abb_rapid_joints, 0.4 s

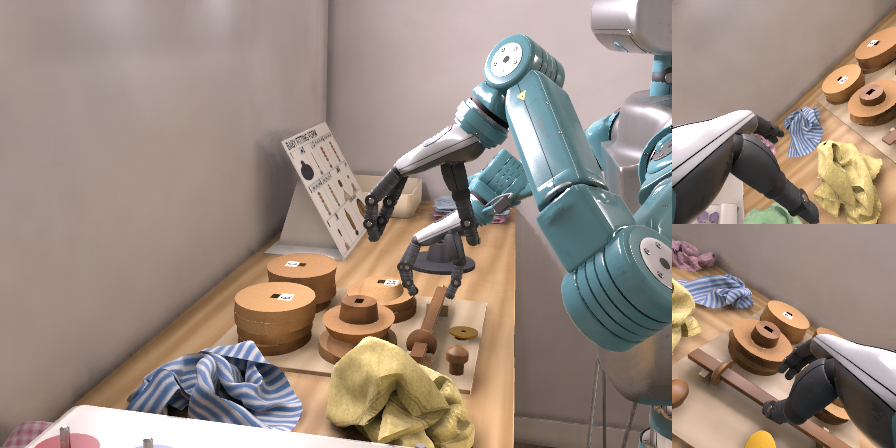R joints 70 21 -76 129 28 -101 96, 424 5 878, 0 24 -97, 100 -2 0, 45, tips 15 17 124, 21 77 125, 4 77 125. L joints 57 67 -7 138 76 -109 49, 409 319 1052, 0 0 -100, -100 0 0, 96, tips 15 12 123, 21 -106 124, 4 -106 125. Torso joints 230. Base. Camera 313 1260 1289, 21 -95 -24, -98 -22 2
T_ROB_R: MoveAbsJ [70.4,20.8,-76.3,129.0,28.2,-101.0,96.1], vmax, fine, tool0;
T_ROB_R: g_MoveTo 45.3;
T_ROB_R: Set_thumb [15.1,16.9,124.1];
T_ROB_R: Set_index [21.1,77.3,125.4];
T_ROB_R: Set_middle [4.2,77.0,125.1];
T_ROB_L: MoveAbsJ [57.1,66.6,-6.8,137.8,76.0,-108.8,48.7], vmax, fine, tool0;
T_ROB_L: g_MoveTo 96.0;
T_ROB_L: Set_thumb [15.2,12.0,123.1];
T_ROB_L: Set_index [21.2,-105.7,124.2];
T_ROB_L: Set_middle [4.1,-106.2,125.3];
Set_torso [230.3];
Set_base [0.0,0.0,0.0];

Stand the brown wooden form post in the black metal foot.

T_ROB_R: MoveAbsJ [66.8,21.8,-79.7,126.7,22.8,-96.6,95.9], vmax, fine, tool0;
T_ROB_R: g_MoveTo 45.7;
T_ROB_R: Set_thumb [15.4,16.0,123.9];
T_ROB_R: Set_index [21.0,77.4,125.3];
T_ROB_R: Set_middle [4.2,76.9,125.2];
